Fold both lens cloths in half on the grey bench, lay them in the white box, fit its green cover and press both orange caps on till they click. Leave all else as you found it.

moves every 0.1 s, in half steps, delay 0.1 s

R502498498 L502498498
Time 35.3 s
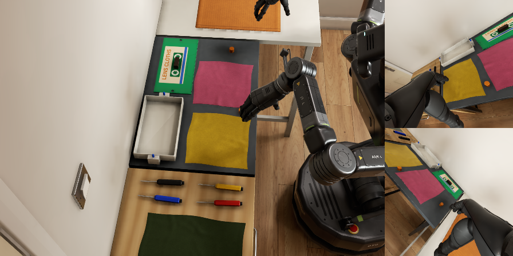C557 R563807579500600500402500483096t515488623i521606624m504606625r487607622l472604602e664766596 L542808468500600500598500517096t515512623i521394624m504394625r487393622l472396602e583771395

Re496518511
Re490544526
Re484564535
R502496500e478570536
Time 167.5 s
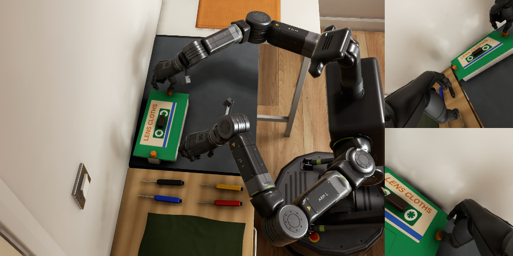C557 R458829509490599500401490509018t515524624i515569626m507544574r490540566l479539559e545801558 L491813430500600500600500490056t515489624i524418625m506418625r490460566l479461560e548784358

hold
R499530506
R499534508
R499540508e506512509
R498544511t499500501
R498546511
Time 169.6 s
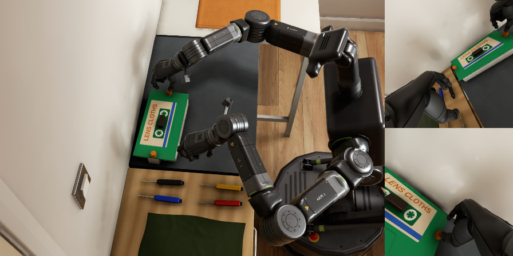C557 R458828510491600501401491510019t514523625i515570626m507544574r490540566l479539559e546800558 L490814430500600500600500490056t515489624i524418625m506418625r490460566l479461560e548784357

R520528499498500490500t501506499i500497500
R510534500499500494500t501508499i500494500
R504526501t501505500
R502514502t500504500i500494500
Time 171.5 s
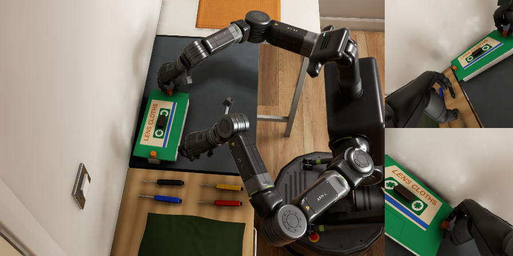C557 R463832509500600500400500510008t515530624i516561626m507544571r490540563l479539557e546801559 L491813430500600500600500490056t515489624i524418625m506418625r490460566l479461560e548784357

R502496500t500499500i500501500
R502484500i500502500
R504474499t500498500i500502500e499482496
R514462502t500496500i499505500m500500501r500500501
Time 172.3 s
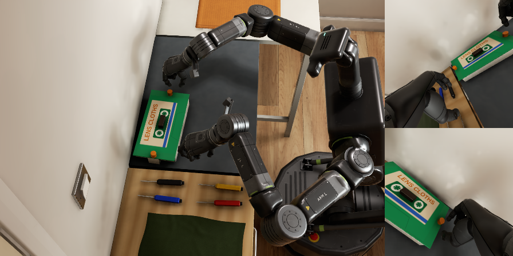C557 R471822509499600500400499510017t515524624i515568626m507544573r490540564l479539558e548797562 L491813430500600500600500490056t515489624i524418625m506418625r490460566l479461560e548784357

R602466501t500488500r500500501e529484542
R598468502t500494500i500507500
R589470501
R567476501
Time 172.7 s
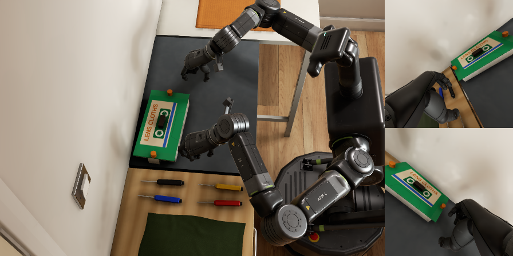C557 R490816510499600500400499510037t515511625i515582625m506544574r490540565l478539559e554794571 L491813430500600500600500490056t515489624i524418625m506418625r490460566l479461560e548784357

R543484501
R522492498
R508496501500500498500
hold
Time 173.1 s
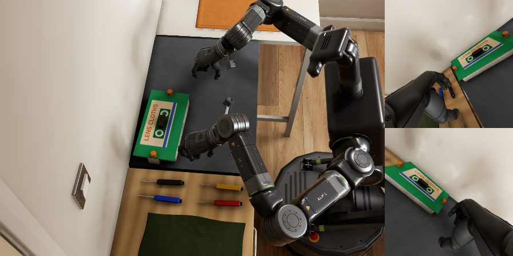C557 R498813510499600500400499510037t515511625i515582625m506544574r490540565l478539559e557793574 L491813430500600500600500490056t515489624i524418625m506418625r490460566l479461560e548784357

hold
hold
hold
hold
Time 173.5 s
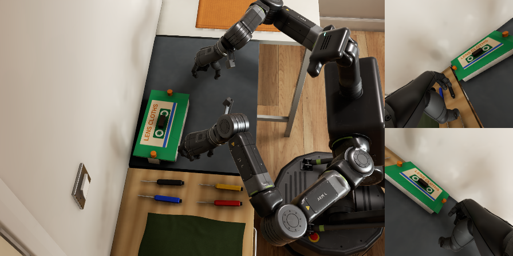C557 R498813510500600500400500510037t515511625i515582625m506544574r490540566l478539559e557793574 L491813430500600500600500490056t515489624i524418625m506418625r490460566l479461560e548784357

hold
hold
hold
hold
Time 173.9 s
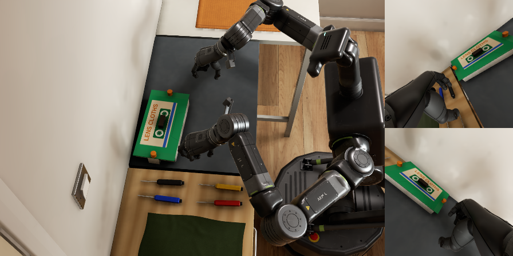C557 R498813510500600500400500510037t515511625i515582625m506544574r490540566l478539559e557793574 L491813430500600500600500490056t515489624i524418625m506418625r490460566l479461560e548784357

done
